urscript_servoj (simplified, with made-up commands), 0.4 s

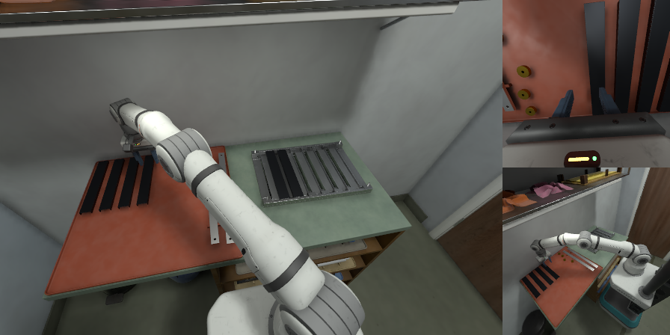R joints -34 67 38 0 75 33, 686 413 899, 0 -1 -100, 0 100 -1, 48. Torso joints 488. Base. Camera 3 136 1519, 67 -13 -73, -19 -98 0
servoj([-0.5850, 1.1656, 0.6627, -0.0066, 1.3152, 0.5832])
rq_move(143)
set_torso([0.488])
set_base([0.000, 0.000, 0.0000])

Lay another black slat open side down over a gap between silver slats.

servoj([-0.6004, 1.2493, 0.4953, -0.0003, 1.3938, 0.5979])
